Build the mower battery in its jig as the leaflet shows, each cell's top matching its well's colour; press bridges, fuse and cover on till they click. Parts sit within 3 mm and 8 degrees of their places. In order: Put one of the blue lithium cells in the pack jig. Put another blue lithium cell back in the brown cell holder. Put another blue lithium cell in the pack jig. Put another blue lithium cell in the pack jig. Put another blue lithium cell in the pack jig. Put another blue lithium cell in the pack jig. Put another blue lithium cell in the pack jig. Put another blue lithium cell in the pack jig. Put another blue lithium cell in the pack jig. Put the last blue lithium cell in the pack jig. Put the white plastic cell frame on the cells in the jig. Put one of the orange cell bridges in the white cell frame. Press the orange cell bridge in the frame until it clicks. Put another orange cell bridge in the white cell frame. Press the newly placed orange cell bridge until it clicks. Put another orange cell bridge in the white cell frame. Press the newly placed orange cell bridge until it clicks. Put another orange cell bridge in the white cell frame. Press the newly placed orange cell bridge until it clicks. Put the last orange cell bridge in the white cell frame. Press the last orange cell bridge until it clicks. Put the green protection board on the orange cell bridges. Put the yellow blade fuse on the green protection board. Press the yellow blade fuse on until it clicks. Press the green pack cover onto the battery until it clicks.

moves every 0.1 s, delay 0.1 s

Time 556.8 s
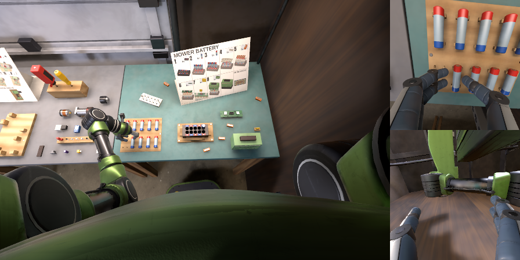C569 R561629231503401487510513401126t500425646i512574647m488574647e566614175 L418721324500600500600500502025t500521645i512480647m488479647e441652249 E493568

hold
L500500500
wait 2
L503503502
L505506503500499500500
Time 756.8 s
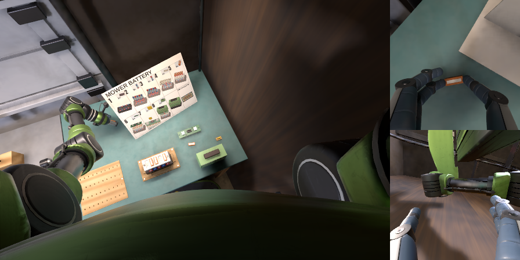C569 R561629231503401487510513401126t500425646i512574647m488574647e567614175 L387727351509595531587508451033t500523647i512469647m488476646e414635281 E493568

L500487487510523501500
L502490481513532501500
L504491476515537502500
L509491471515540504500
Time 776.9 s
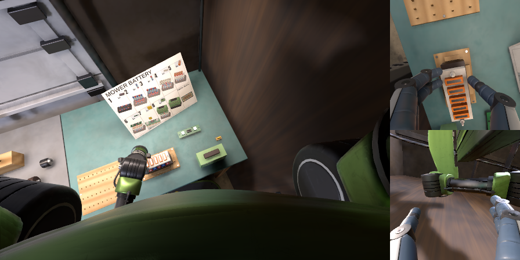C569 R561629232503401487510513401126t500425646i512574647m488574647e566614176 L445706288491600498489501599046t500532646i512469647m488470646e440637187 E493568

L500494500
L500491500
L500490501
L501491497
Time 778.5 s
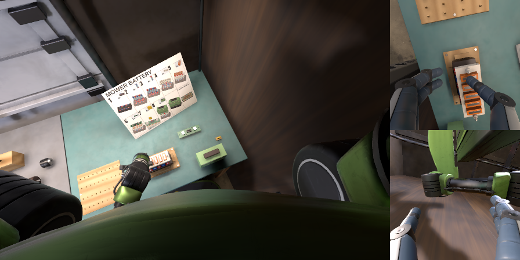C569 R561629232503401487510513401126t500425646i512574647m488574647e566614176 L448705281490600500489499599043t500529645i512469647m488470646e430632183 E493568

Lt500504501
Lt500505502
hold
Lt500506503
hold
Lt500507503
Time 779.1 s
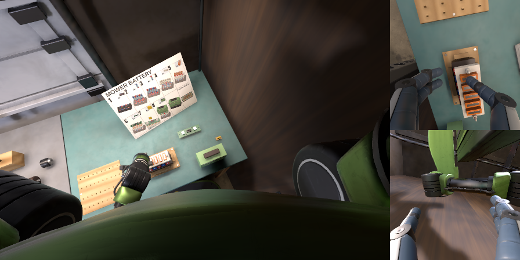C569 R561629232503401487510513401126t500425646i512574647m488574647e566614177 L448705281490600502489497599042t500529644i512469647m488470646e429632183 E493568

hold
Lt500508503
L500509499
L500503499t500509503
L500496499t500509503
L500490500
L500488500
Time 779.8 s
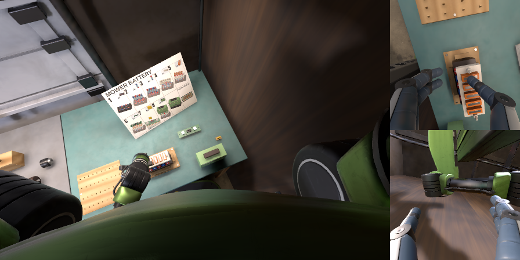C569 R561629232503401487510513401126t500425646i512574647m488574647e566614176 L448704280490600500489499599046t500533646i512469647m488470646e430632183 E493568

L500490501t500498499
Lt500495498
L501498500t500494498
hold
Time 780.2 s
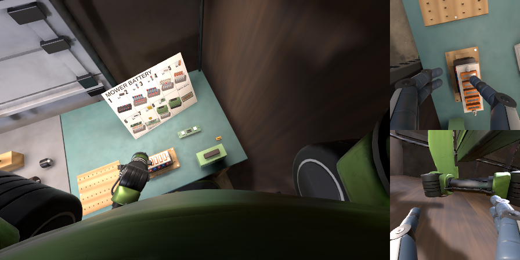C569 R561629231503401487510513401126t500425646i512574647m488574647e566614176 L448701280491600498489501599049t500535647i512469647m488470646e430632182 E493568

hold
hold
hold
L500503501
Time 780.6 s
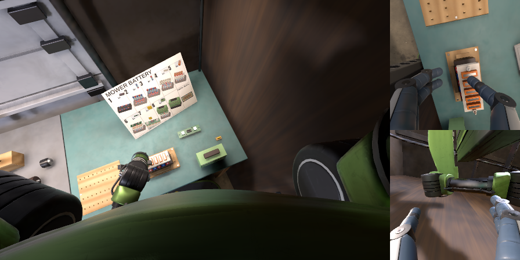C569 R561629232503401487510513401126t500425646i512574647m488574647e566614176 L448701280491600498489501599045t500532646i512469647m488470646e430632182 E493568

L500506501
L500509501
L500510501
L500511501
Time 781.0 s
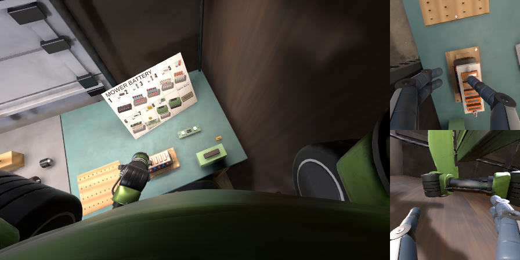C569 R561629232503401487510513401126t500425646i512574647m488574647e566614176 L448703280491600498489501599045t500532645i512469647m488470646e430632182 E493568

L500512501
L500512501
L500513500
L499515499t500502501
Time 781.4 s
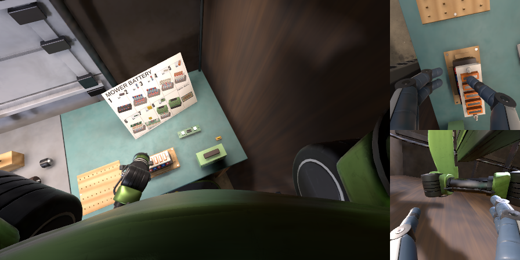C569 R561629232503401487510513401126t500425646i512574647m488574647e566614176 L448705280491600499489500599043t500530645i512469647m488470646e430633183 E493568

L499516498t500503502
Lt500504503
Lt500506503
Lt500507504
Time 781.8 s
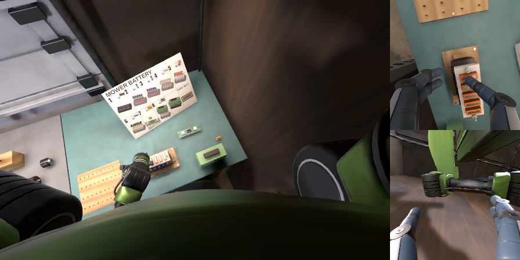C569 R561629232503401487510513401126t500425646i512574647m488574647e566614177 L448705282490600502489497599041t500528643i512469647m488470646e429632183 E493568

Lt500508504
Lt500509504
Lt500510504
Lt500510504
Lt500511504
Lt500511504
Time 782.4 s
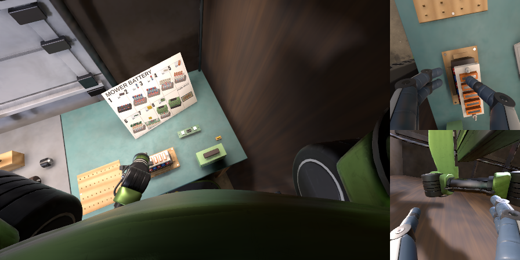C569 R561629232503401487510513401126t500425646i512574647m488574647e566614177 L448705282490599503489496599042t500528645i512469647m488470646e429632183 E493568

L500513498t500512504
L500509498t500513504
L499505498495500499500
L499502499t500513503
L499499499
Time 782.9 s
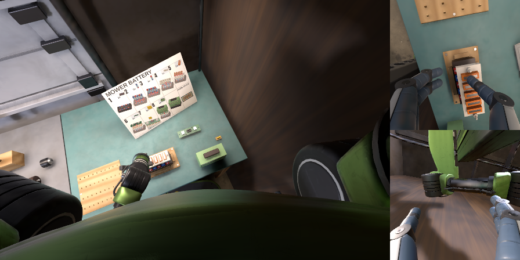C569 R561629232503401487510513401126t500425646i512574647m488574647e566614177 L448704281491600502489497599045t500531647i512469647m488470646e429632183 E493568

L500496500t500510501
L500494501
L500492501t500500499
L500493500t500493498
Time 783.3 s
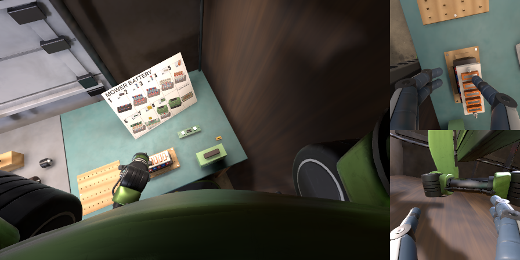C569 R561629232503401487510513401126t500425646i512574647m488574647e566614176 L448703280491600499489500599055t500541648i512469647m488470646e430632182 E493568

Lt500491498
hold
Lt500496499
hold
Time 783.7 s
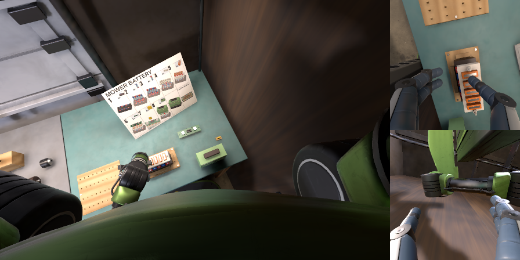C569 R561629232503401487510513401126t500425646i512574647m488574647e566614176 L448701280491600499489500599047t500533646i512469647m488470646e430632182 E493568

hold
L500504501
L499507500
L499508500
L499508500
